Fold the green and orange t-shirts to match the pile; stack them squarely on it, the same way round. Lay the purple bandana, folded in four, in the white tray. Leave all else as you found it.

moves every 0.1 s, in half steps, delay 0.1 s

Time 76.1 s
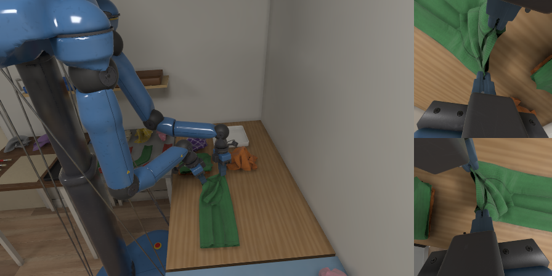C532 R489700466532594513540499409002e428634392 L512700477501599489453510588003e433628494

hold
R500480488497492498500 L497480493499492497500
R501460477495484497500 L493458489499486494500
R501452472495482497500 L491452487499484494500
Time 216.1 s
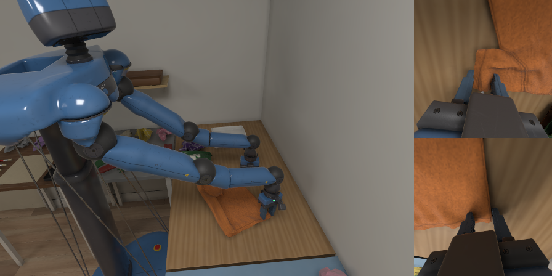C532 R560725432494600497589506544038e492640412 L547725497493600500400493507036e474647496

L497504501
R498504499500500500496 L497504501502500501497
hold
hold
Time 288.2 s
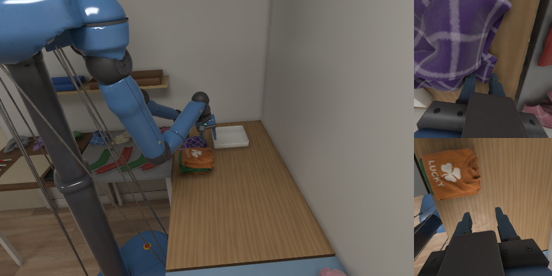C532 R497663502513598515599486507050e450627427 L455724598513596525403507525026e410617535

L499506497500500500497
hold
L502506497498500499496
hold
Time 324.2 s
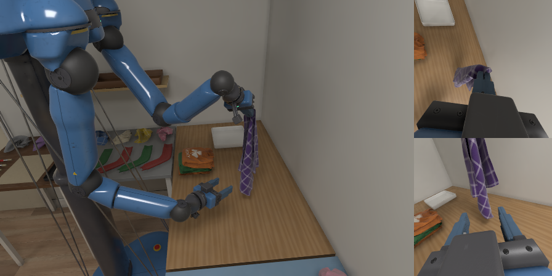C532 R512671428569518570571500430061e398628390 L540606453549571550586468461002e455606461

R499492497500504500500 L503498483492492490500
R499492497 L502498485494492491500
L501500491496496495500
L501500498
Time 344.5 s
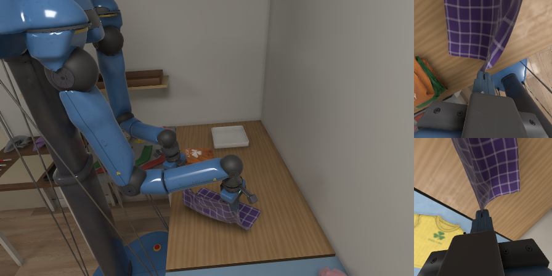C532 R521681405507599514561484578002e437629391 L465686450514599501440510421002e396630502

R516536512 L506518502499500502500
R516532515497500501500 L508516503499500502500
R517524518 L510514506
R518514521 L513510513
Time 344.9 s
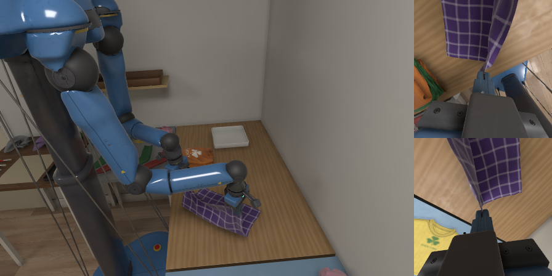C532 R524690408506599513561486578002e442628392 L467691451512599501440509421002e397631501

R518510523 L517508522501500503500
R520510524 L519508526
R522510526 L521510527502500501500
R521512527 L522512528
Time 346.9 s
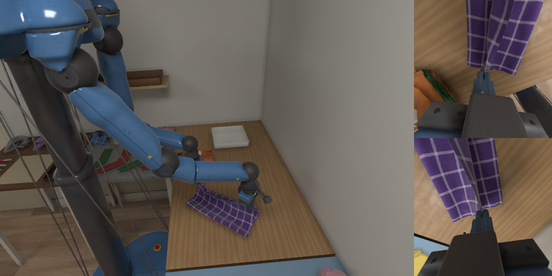C532 R540706427509599514560484578002e462619400 L481706470509600502439507421002e403631496

Re496514500 Le500512500
Re491526499 L500498500e497520501
Re489530498 Le497526501
Re491532499 Le497528501
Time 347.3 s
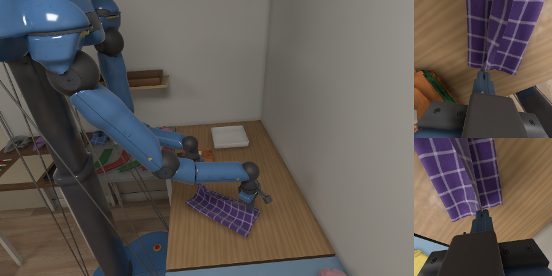C532 R540706427508599514561484578002e461622400 L481706470509600502439507421002e402633496

Re491536499 Le497532501
Re491540499 Le497534501
Re491542499 Le497538501
Re494544498 Le500540500
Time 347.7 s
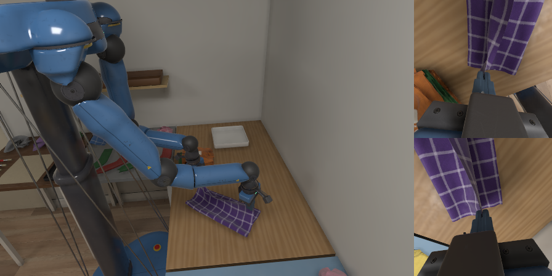C532 R540706427509599514560484578002e459630400 L481706470509600502439507421002e401640497

Re496544500 Le500540500
Re496542500 Le501540498
Re497542501 Le503540499
Re498542499 Le504540498
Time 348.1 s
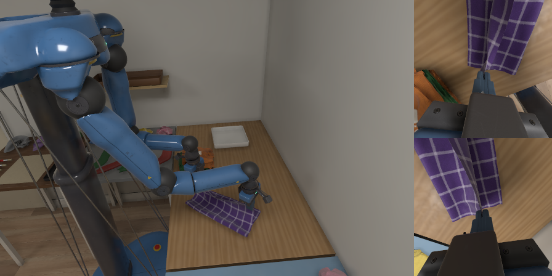C532 R540706427509599514560484578002e458640399 L481706470509600502439507421002e401649497

Re500540500 Le506540499
Re502538501 Le507540497
Re502534501 Le507536497
Re502528501 Le507530497
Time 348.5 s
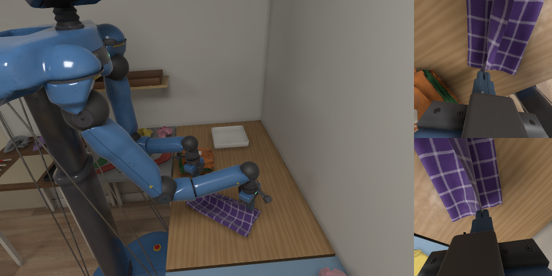C532 R540706427509599514561484578002e457649399 L481706470509600502439507421002e402658496

R500500500e502522501 Le506524499
Re502518501 L500502500e506518499
Le504514498
R500502500
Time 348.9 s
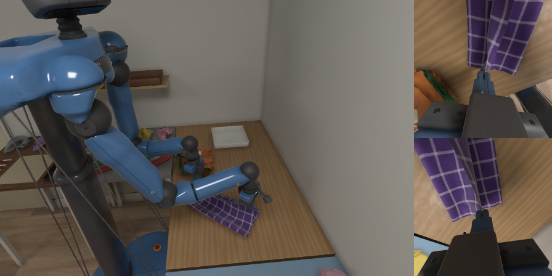C532 R540706427509599514560484578002e458655399 L481706470509600502439507421002e403664496

hold
hold
hold
R506496506496498502500 L500502500499500502500
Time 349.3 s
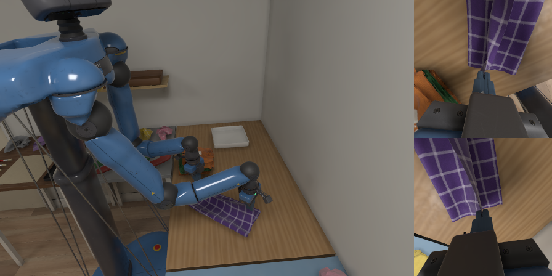C532 R540706427509599514560484578002e458655399 L481706470509600502439507421002e403664496

R511494512493496503500 L501506498499498502500
R515494514492496502500 L503508499498496503500
R512498515493496503500 L503510499496496502500
R512498515494496501500 L504510500497496501500
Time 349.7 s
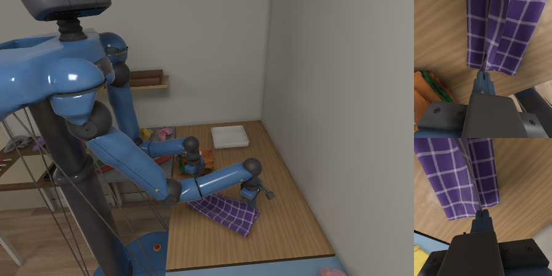C532 R542705430506599510559488580002e461653401 L482707470507600501441505419002e404664496

R513500513494496501500 L504512500499496502500
R513506513493496503500 L505514503495496504500
R513514513493496503500 L507518507494496506500
R513524513493496503500 L511522509495498504500
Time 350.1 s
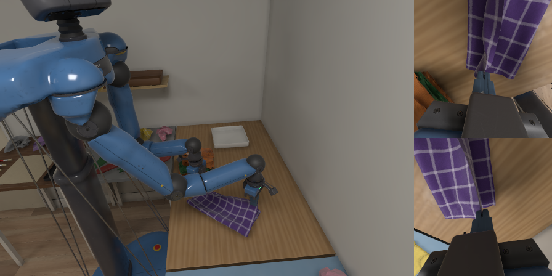C532 R546707433504600505556494583002e467649405 L483711471504600498444500417002e405664495

R510532514493498503500 L511524512493498503500
R507536511492498502500 L510524514492498505500
R506534509492498502500 L510524511494498506500
R506530506493498503500 L508522510495498504500
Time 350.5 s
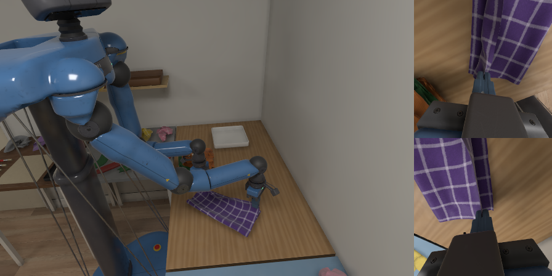C532 R547713436502600499555499584002e471646408 L485716473501600493445495417002e407664495

R507526504493498503500 L507520507495498504500
R504526505493500503500 L506520506495500504500
R504526505 L506520506493500503500
R503526502496500502500 L504520505492500505500
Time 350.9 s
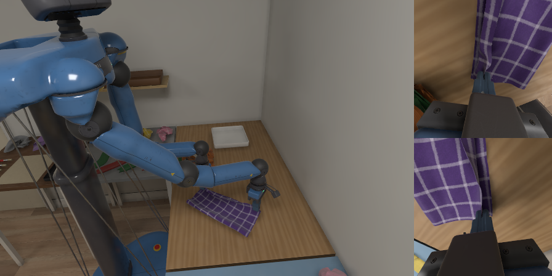C532 R549720437500600495554505584002e477640412 L487721475498599489446489417002e409664495

R502522501493500503500 L502516504494500506500
R500512500 L502510501
hold
hold
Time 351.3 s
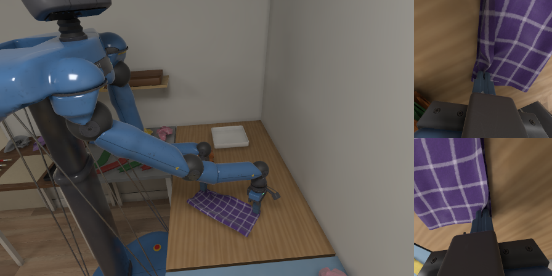C532 R549724437498600492554508584002e481636414 L488724476495599486446486417002e411664495

hold
hold
R495482492506500499500 L494482494505500496500
R489464484509500496500 L490462486508500491500
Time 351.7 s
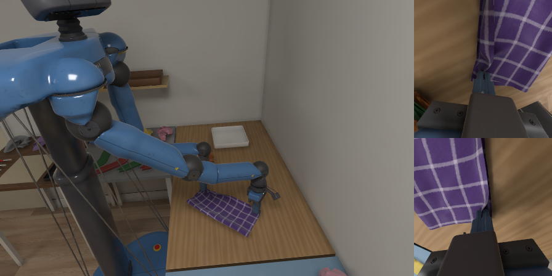C532 R549723437499600492554507584002e480637414 L487723475496599487446486417002e411664495

R483456478510500495500 L487456480509500489500
R482454477510500495500 L483456478511500490500
R481456474512500496500 L483458475511500490500
R481458474512500496500 L483458475511500490500
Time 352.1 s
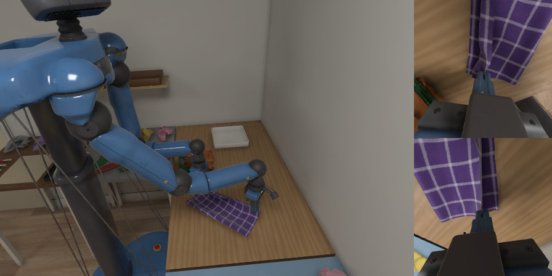C532 R545712431503600502554496584002e467649405 L484712470505600496445499416002e405664495

R479456470510500495500 L481456469507500488500
R476452463508498495500 L477454464503500488500
R473450460505500496500 L474452462500500488500
R472452459506500494500 L471452460500500488500
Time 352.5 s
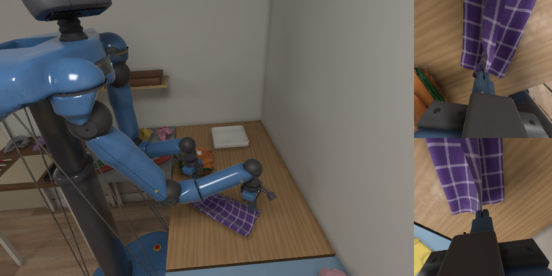C532 R541703425507599508554489584002e461654400 L480703464513599499446507416002e402664496

R472460459508500495500 L472460459500500488500
R473470460508500495500 L473468460502500489500
R474480462503500495500 L475478461501500491500
R473486460500500496500 L473486460499500494500
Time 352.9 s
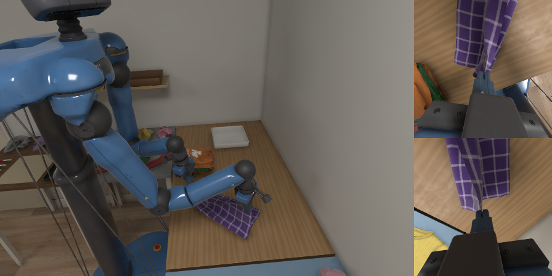C532 R534695414512598513553483583002e451659394 L473695454523597501447513416002e400664498

R473488460 L473488460498500496500
R476490463499500497500 L474490462498500496500
R480494471500500496500 L480494471498500496500
R488496481 L488498481498500496500
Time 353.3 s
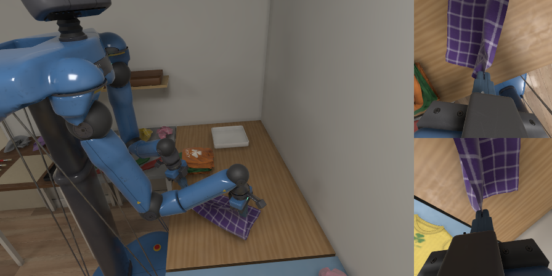C532 R529692406514598514553481583002e445661392 L468693446526597499447513416002e400664499

R498500496 L498500496498502499500
R507504511499500502500 L507504511500500504500
R516510524500500504500 L516508524501500506500
R521512530 L521512530501500506500
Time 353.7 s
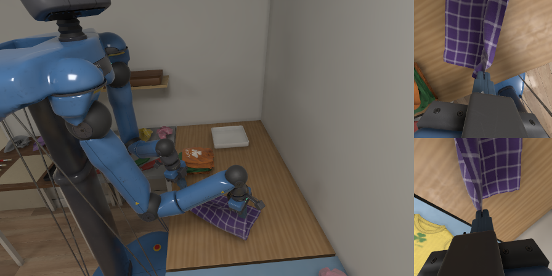C532 R529693407514598513553481583002e445661392 L468693446525597498447512416002e400664499

R522512533501500503500 L522514533501500506500
R522514533500500504500 L520514532501500506500
R521516530498500503500 L520514529498500506500
R518516528496498502500 L518516528496500510500
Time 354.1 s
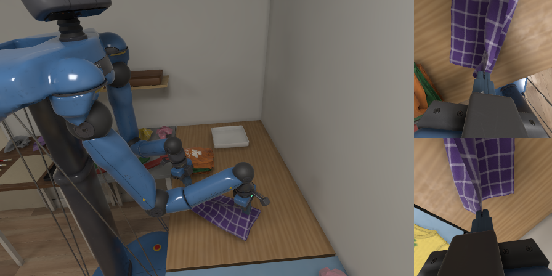C532 R535697415510599512554484583002e452658395 L474697454519598498446509416002e400664498

R516518527495500504500 L518520528497500512500
R516520527495500504500 L516522527497500512500
R519522526495500504500 L516524527495500511500
R518526528495500504500 L518524528495500511500
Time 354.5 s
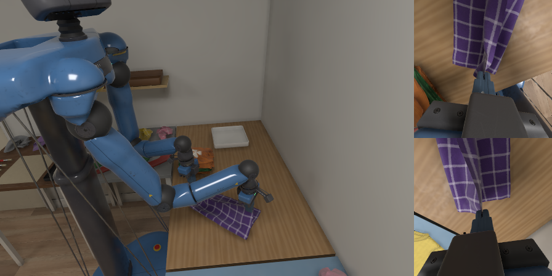C532 R538701420507599509554489583002e456656397 L477701460511599495446502416002e401664497

R518526528495500504500 L518526528495502511500
R515526526496500502500 L517526525495502511500
R509516515497500501500 L509516515
L502504504
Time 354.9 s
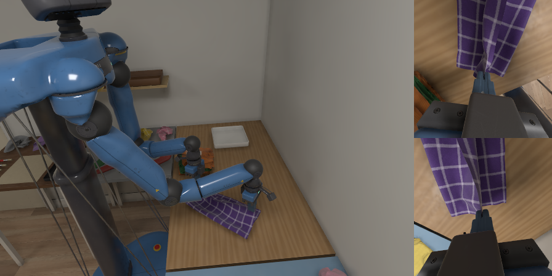C532 R542707426504600505554493584002e462653401 L481707465502600492445494417002e405664495

hold
hold
hold
L500500500499500502500
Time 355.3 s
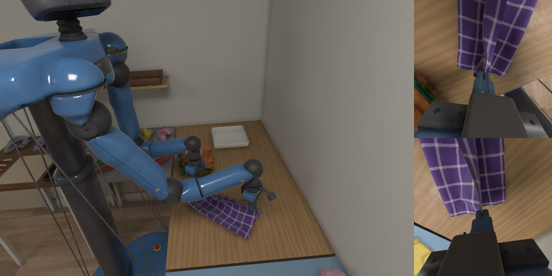C532 R542707426505600505554493584002e462653401 L481707465503600492445495417002e405664495

hold
hold
R491484492501498498500 L485480483502498494500
R482470484504498498500 L470462465503496488500
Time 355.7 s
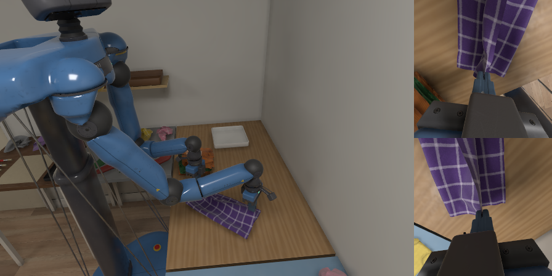C532 R542706426505600505554493584002e462653401 L481707465503600492445494417002e405664495

R478464482505498496500 L465460459504496486500
R478466482505496496500 L468464461504496486500
R481470481505496496500 L470472465502496485500
R483476482504496498500 L473480464501496487500
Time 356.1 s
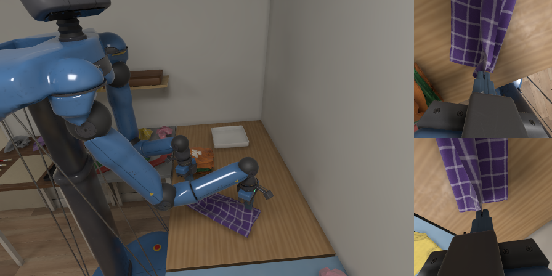C532 R536698421508599510551487585002e456656398 L472697455516599495448504415002e399664498

R482476479504498498500 L471486460501498491500
R478476474504498498500 L469488459500500493500
R477478473504498498500 L469492459497498493500
R477480473502498497500 L471494460497498493500
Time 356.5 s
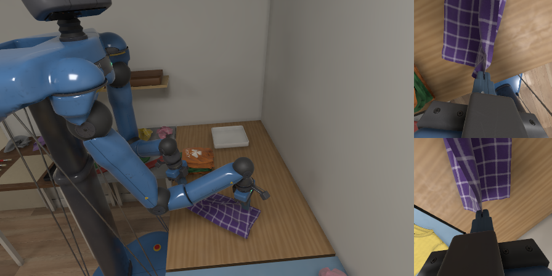C532 R533694417510599512550484585002e452658396 L467695448522598496450508414002e398664500

R484484480502498497500 L478494467499500494500
R490490486504498498500 L488496478499500494500
R498496496 L495500492497498501500
R506502506499500502500 L502504504497500505500
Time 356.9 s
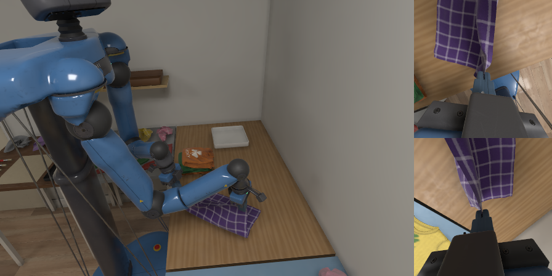C532 R529691413512598515548481585002e448660394 L463694441526597495451508413002e398664501

R512508515496500502500 L510508511498500506500
R516510524496500502500 L514510519498500506500
R522514533 L522512528497500508500
R525516535499500502500 L526514533498500506500
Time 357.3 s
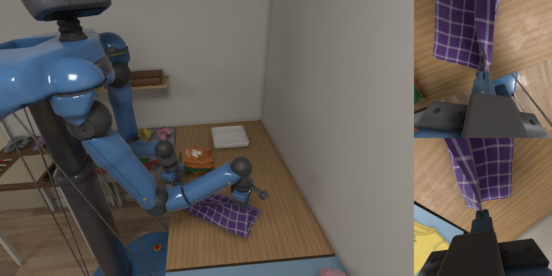C532 R532693417510599513549484586002e451659395 L465696444521598493450504413002e398664501

R519510522 L517508522
R506504506 L505502508502500501500
hold
R498498499 L498498499500500500500
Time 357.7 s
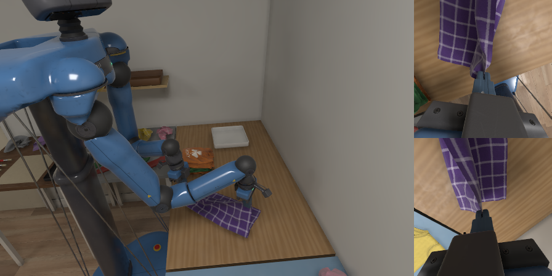C532 R535695421509599512549485586002e454657397 L468698448518598493450503413002e398664500

hold
L500500500
hold
hold
